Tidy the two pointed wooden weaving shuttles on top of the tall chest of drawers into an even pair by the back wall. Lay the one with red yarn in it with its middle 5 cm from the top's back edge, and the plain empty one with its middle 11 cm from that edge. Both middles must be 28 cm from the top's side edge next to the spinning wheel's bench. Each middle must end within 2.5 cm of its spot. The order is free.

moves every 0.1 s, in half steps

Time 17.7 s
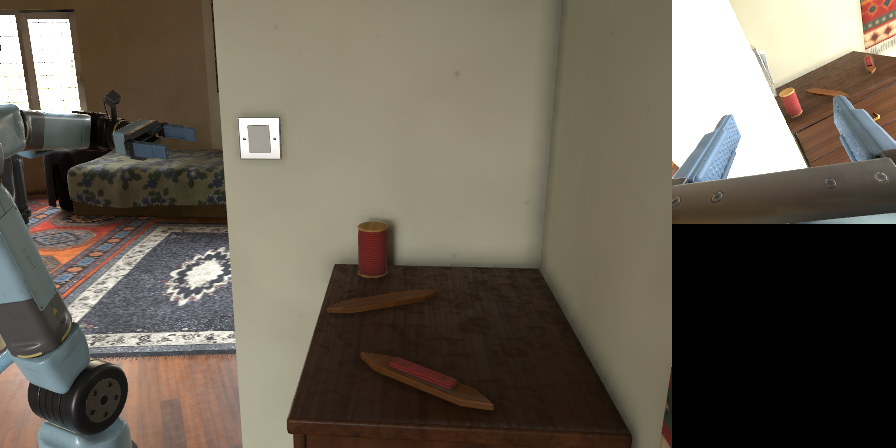C516 R420549577593507464463518409094e353537488

R498498501500500500470
R499500483501498502500
R500506456501494508500
R504512426502490514500
R515518410503486521500e476548388
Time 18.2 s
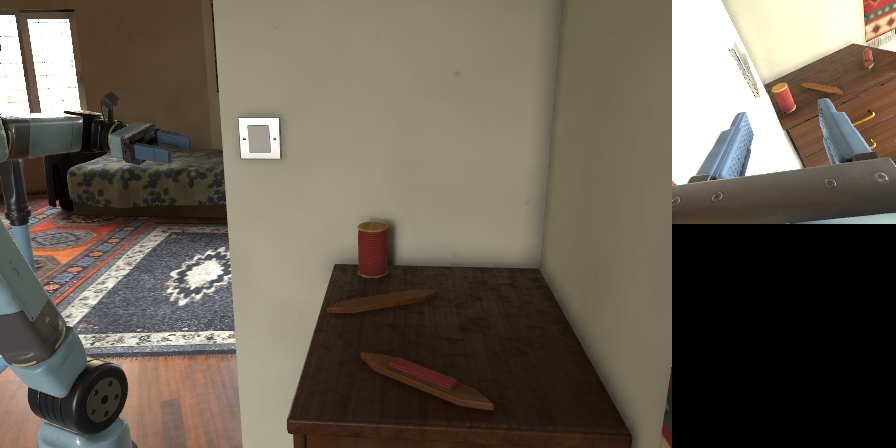C516 R422551566594514469466517407064e349541478

R529522402504484524500e486556379
R542526402502484525500e496558383
R552528411502484525500e506558396
R562530418501482526500e516554408
R570530425500482524500e523550420
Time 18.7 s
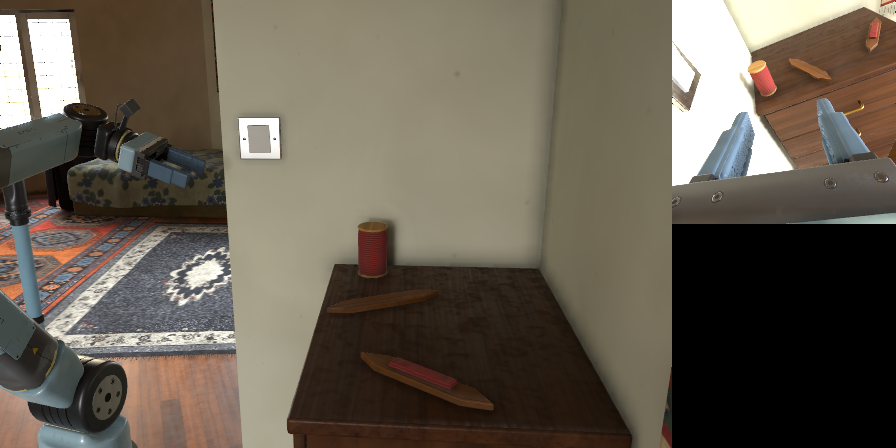C516 R436559542592537484478512403064e349556449

R575530432500482524500e530546430
R581532440500482524500e539538441
R585532445498482525500e546532451
R587532450498482525500e552526459
R589532454498482525500e557522466
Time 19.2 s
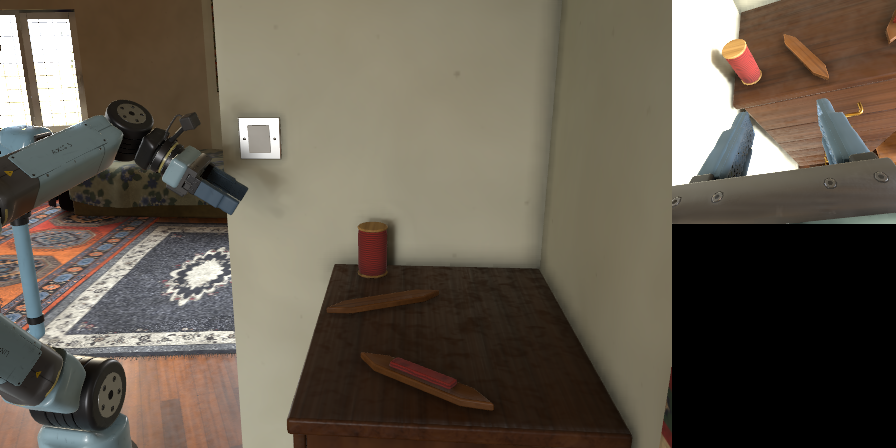C516 R456567528583555497491508401064e360566434

R591534459497482523500e563518474
R593536463495482524500e567514479
R594536469495482524500e572512485
R594536471495482522500e579510491
R594538476495482522500e583510496
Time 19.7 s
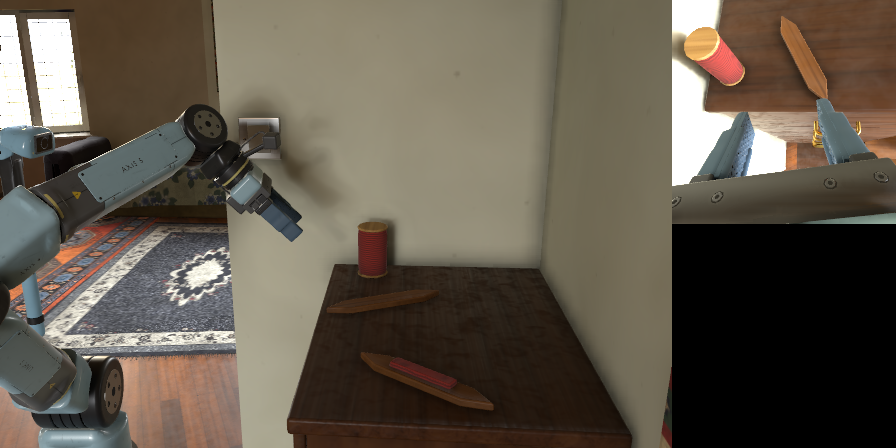C516 R481578518568573507506504400064e378570429

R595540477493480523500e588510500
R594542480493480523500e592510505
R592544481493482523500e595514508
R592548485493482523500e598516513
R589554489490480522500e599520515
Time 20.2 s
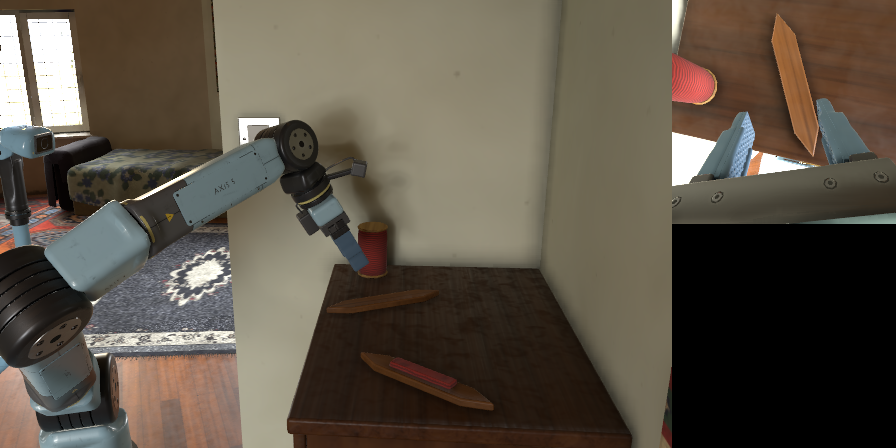C516 R510592512546588513525501403064e403573430

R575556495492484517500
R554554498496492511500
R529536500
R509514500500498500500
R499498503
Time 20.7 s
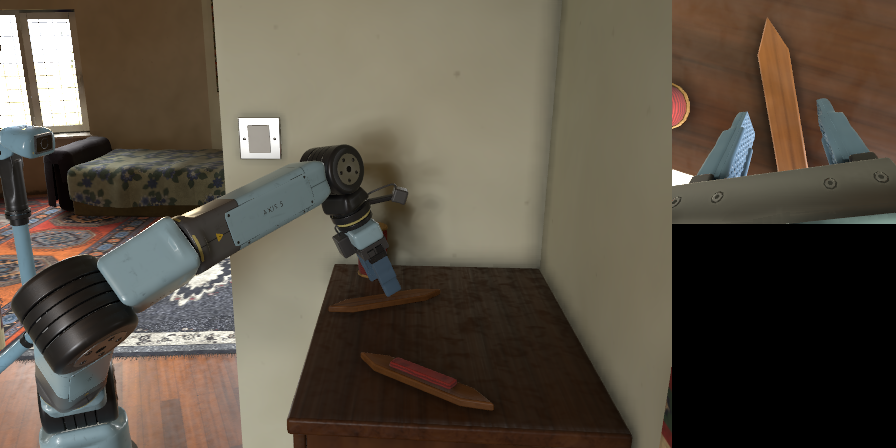C516 R520602512539591514532501405064e417577432

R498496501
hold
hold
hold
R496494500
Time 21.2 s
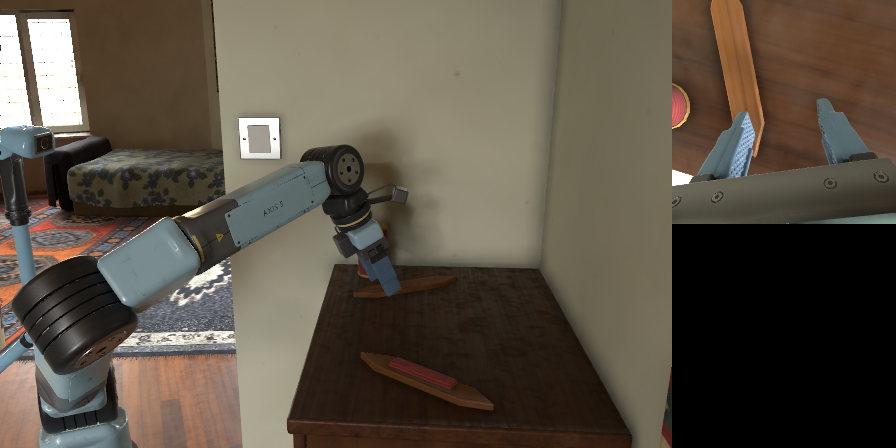C516 R520602512539591514532500405064e417577432

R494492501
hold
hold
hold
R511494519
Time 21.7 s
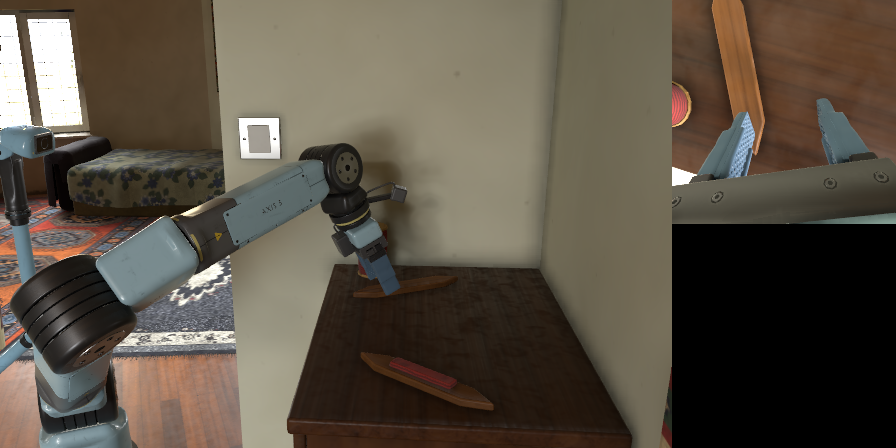C516 R520602512539591514532500405064e417577432

R525492541499500498500
R538488562e552486543
R545488566499500498500
R541502558499498498500
R529514540
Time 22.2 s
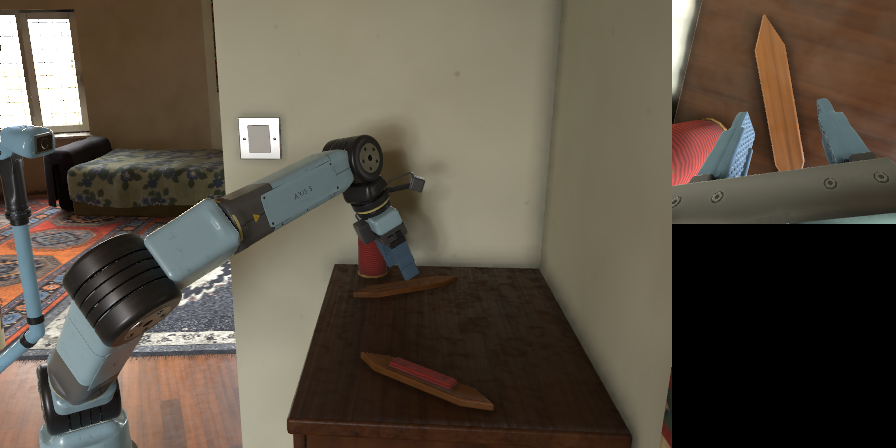C516 R530601526540591513533499405064e429573442

R515512519
hold
hold
hold
R500506500502500499500
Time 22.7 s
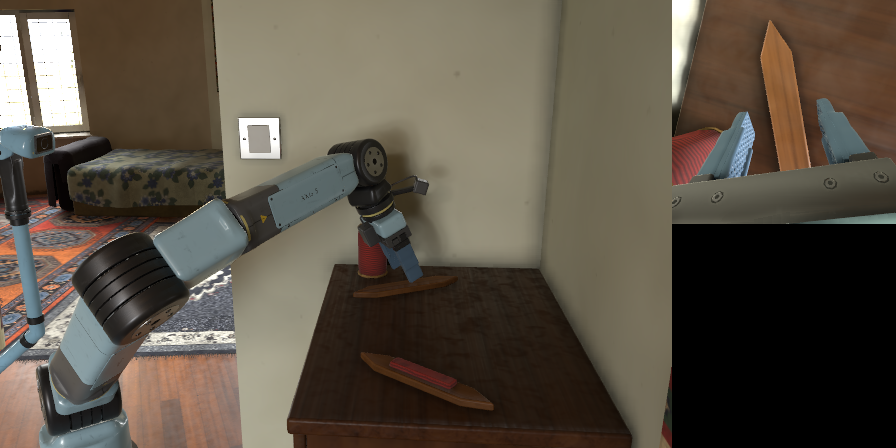C516 R532603528541590514533500405064e431573444

R504514500
R507520501502500499500
R504522505
R503520503
R501514502
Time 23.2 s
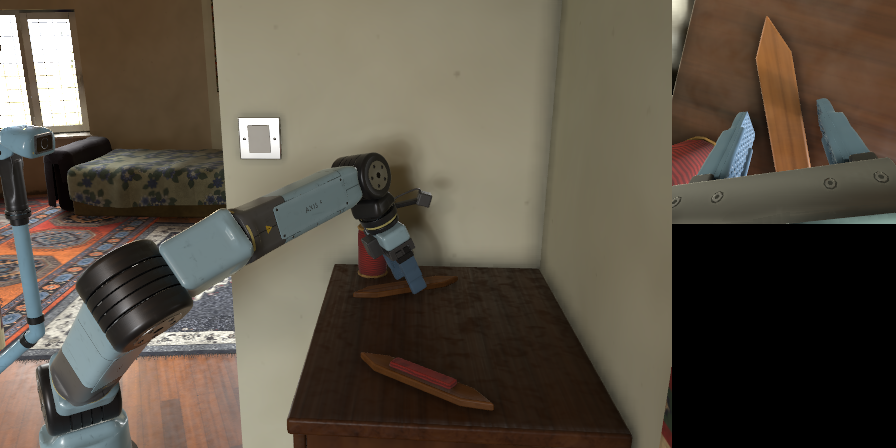C516 R534609529541590514533500405064e432575443

R500506500
hold
R498496501
R498496501499500498460
R498496501499500498460
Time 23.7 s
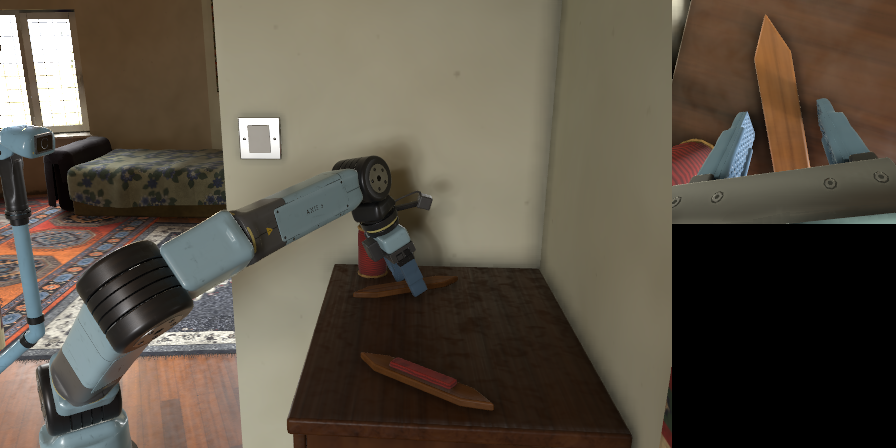C516 R534610529541590514533500405064e432576442

R498496501500500500460
R498496501500500500460
R498496501500500500460
R496496502500500500460
R498496501500500500464
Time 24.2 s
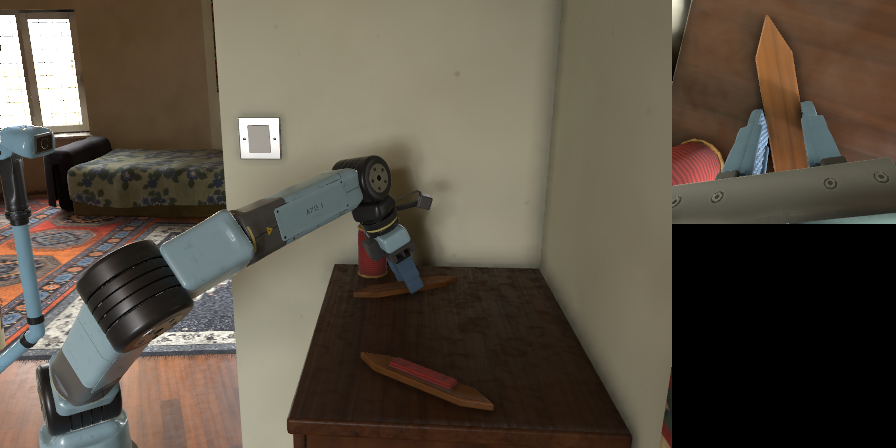C516 R534610529541590514533500405035e432576442

hold
R497490499
R496476500
R498458501e502496505
R498446501
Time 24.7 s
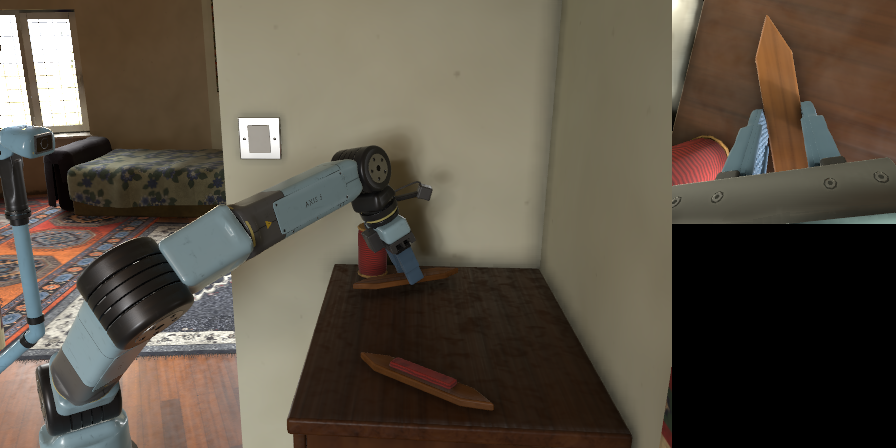C516 R534605529541590514533500405035e432575443

R498452501
R496472502
hold
hold
hold
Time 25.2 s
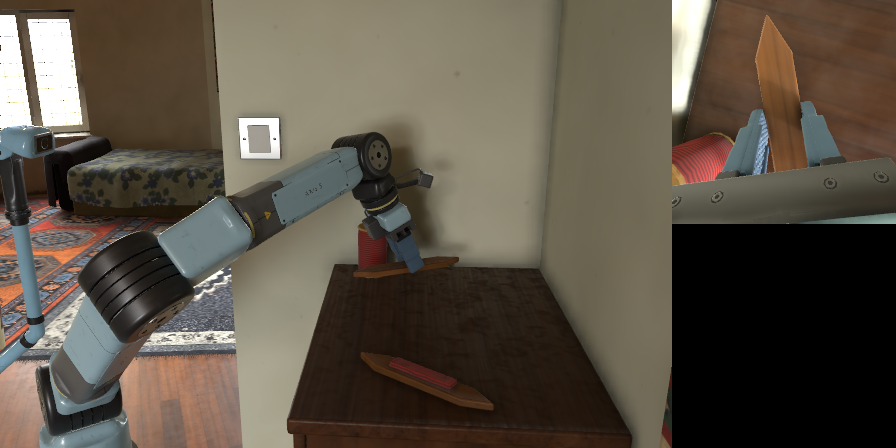C516 R534600529541590514533500405035e432573445

R507494486500508500500
R517492470500520500500
R520490467500530500500
R517490470499536498500
R516492473499538498500
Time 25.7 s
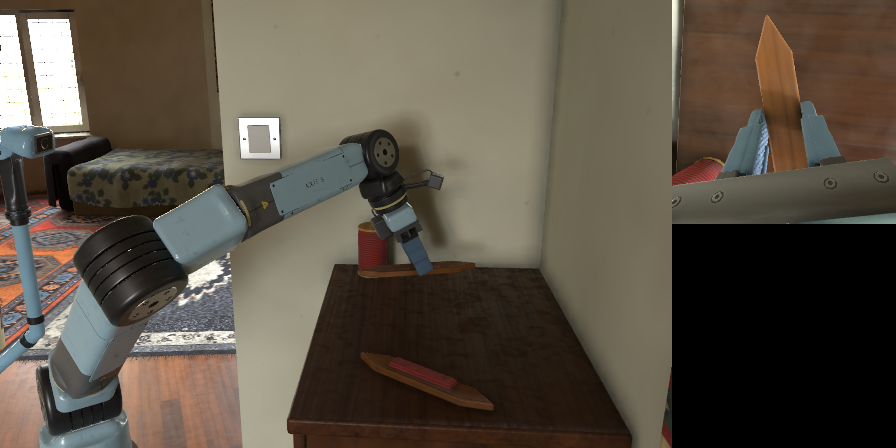C516 R538599522543590504510500400035e430569448

R516494473500540500500
R516494473500540500500e496476530
R515492474500540500500e499478531
R515492474500540500500e499478533
R515494476499540498500e503478536
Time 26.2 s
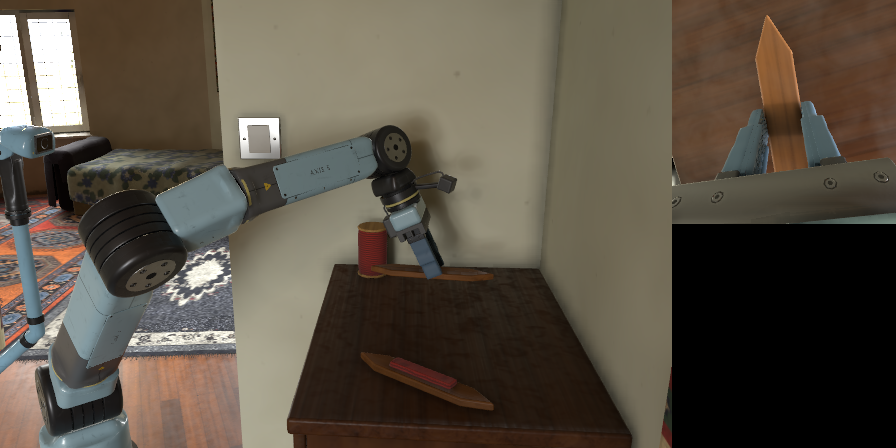C516 R543598514542590489473501404035e429562457

R513494475499540498500
R515494474500540500500
R515494474498540501500
R515496474498538501500
R514494476500538500500
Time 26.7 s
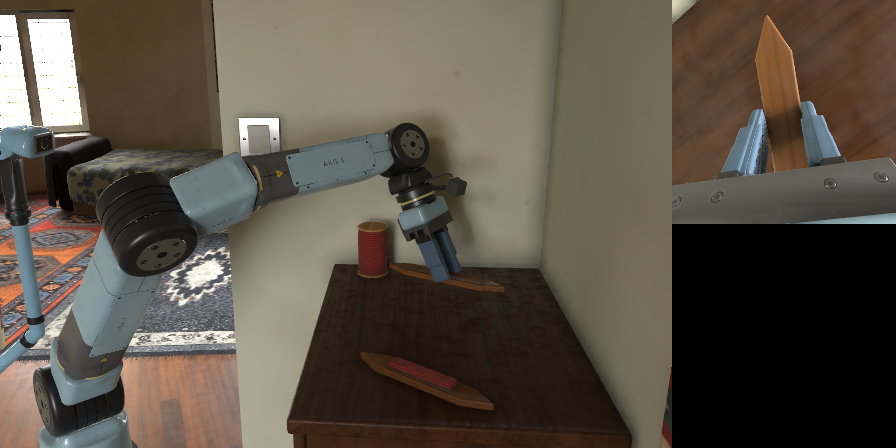C516 R548597507535590474441500419035e431558466

R515496474500540500500
R514496476499540498500
R514496476499540498500
R514496476500540500500
R515498476500540500500
